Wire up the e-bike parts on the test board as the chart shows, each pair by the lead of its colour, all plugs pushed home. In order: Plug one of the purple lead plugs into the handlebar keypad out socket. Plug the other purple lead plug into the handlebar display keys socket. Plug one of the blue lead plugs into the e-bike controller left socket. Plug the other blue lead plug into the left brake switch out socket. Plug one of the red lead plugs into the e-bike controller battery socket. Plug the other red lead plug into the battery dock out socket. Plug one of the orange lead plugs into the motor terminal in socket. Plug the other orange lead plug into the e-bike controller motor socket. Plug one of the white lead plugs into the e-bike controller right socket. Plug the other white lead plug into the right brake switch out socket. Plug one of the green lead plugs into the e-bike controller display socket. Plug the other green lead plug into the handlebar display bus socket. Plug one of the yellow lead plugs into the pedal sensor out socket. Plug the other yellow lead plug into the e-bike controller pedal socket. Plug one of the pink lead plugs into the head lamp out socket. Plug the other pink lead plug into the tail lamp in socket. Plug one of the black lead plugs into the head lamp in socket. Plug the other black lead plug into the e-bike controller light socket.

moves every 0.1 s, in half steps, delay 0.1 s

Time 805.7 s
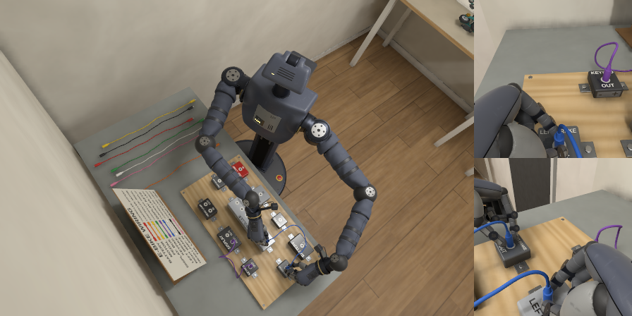C563 R574847326554582483478495403002t513537623i516563627m506545563r490542556l478538554e500805419 L597848296455583533560501580004t515467624i516441626m507455563r490458556l479461554e671798368

Ri500502499m500499504r500499503 Lt500503500m500501504l500500502
Rt502496501i500499499m500499508r500498507l501500502 Li500497499m500501508r500502507l500499504
Rr500500504l501500502 Li500499500r500501505
Ri500498500m500500503r500499503 Lm500499504r500500504l500499503
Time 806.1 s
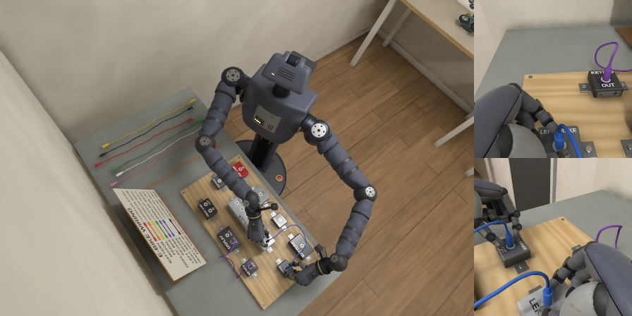C563 R574847326554582483478495403011t514530624i515567626m507544567r490541559l478538557e500805419 L597848296455583533560501580011t515472624i515435625m507456568r490459560l479462556e671798368

Rm500500502r500500502 Li500501500m500500502r500500502
R500496500t500499500m500500502l500501501 L500496500m500500502r500500502
R494476502r500500502 L504478499
R487448504501500502500m500500502r500500502l500501501 L509454495m499500502r500500502
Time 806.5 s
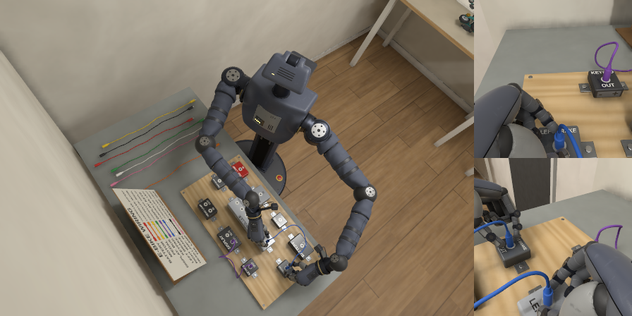C563 R574847326554582483478495403009t515530624i515565626m507543571r490541563l479538558e500805419 L597848296455583533561501580011t515471624i515435625m507456572r490459564l478461559e671798368

R481418506506506504500l500501501e484444497 L514430491496502499500
R479398507513510506500r500500502e495422491 L515414489493504498500
R479390507518514511500e509410489 L516408491490506495500
R480390509524518515500e523390494 L514410491485508494500
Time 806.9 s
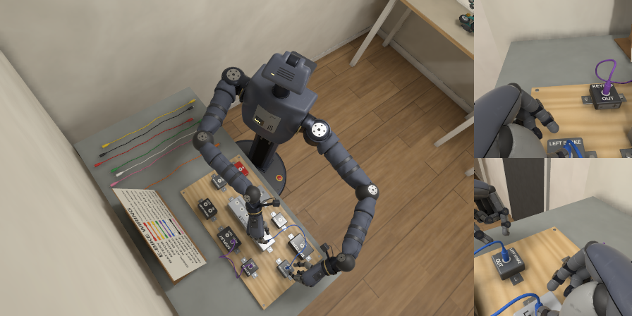C563 R570831327552584485474499404010t515529624i515565626m507543574r490541565l478539559e497794418 L599835294456584531562503579010t515471624i515435625m506457574r490460566l478461559e672795368

R476392516525520517500e530392496 L508414497484508495500
R471398527525520517500e529396505 L501416504485508494500
R465412539527522516500e522404514 L488410515485508494500
R459428547527522516500e518422515 L477408527483510493500
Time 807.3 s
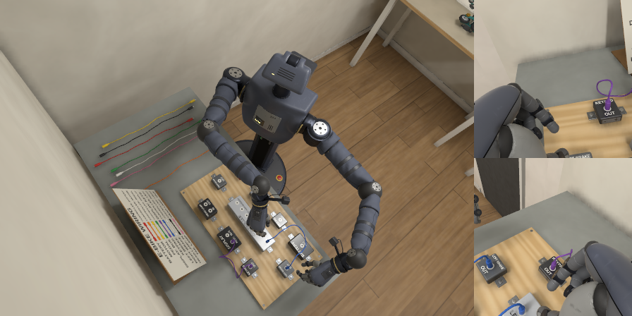C563 R565811329542591492462510408010t515529624i515565626m507543574r490541566l478539559e502772418 L602819293460588525565508575010t515471624i515435625m506457574r490460566l478461559e673790368

R453446556527522516500e508442516 L466418537481510494500
R451460561527522516500 L456434546483508493500
R450474565527522518500 L448452553485508494500
R451488567529522518500 L442464555484510495500
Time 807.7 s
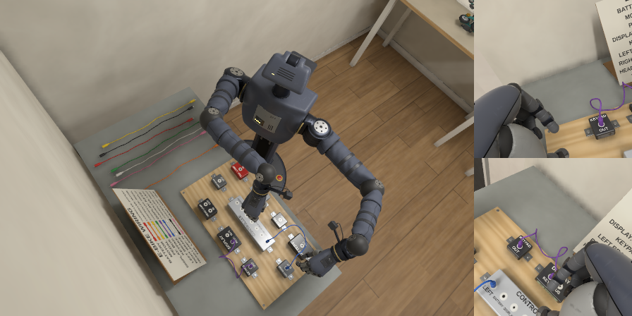C563 R555796342529595506443522421010t515529624i515565626m507543574r490541566l478539559e504758422 L595799300466593515571515569010t515471624i515435625m506457574r490460566l478461559e673787368

R449502570529524518500 L441480558484510495500
R449512570527522518500 L439496558484510495500
R456512563524520515500e484480516 L444506554485508494500
R463508554521516512500e492468520 L454510545488508496500
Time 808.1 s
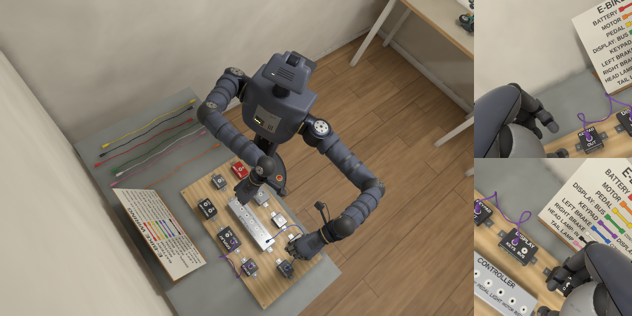C563 R544795358519596521428528437010t515529624i515565626m507543574r490541566l478539559e501754425 L583795312471596505577520561010t515471624i515435625m506457574r490460566l478461559e673786368

R472504541516512509500e494474515 L467508534491506497500
R482502527511508507500 L478504522
R490500514508504504500 L489500510
L497500503500502500500
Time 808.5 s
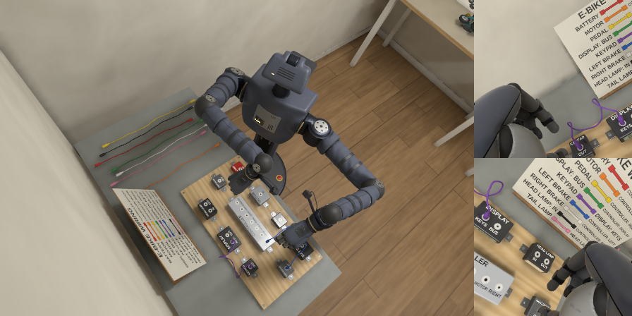C563 R538796367516594529421530447010t515529624i515565626m507543574r490541566l478539559e499749428 L576796319474597500579522557010t515471624i515435625m506457574r490460566l478461559e673786368

L500500500
hold
hold
B500500494
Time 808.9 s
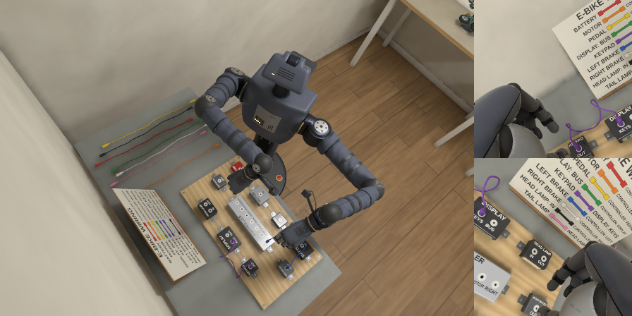C563 R538796368515594532420530448010t515529624i515565626m507543574r490541566l478539559e499749428 L575796320474597500580522556010t515471624i515435625m506457574r490460566l478461559e673786368

B500500483
B500500470
L494500502 B500500459
R494500502 B500500448
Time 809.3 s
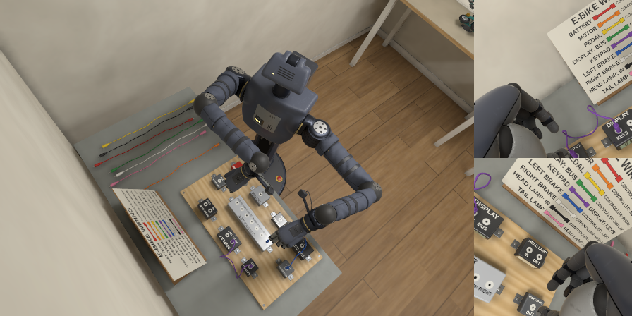C563 R533796370516594531418530452010t515529624i515565626m507543574r490541566l478539559e497749432 L568796320474596501582522552010t515471624i515435625m506457574r490460566l478461559e668786364

B500500439
B500500432
L498498501 B500500427
R499500503 B500500423
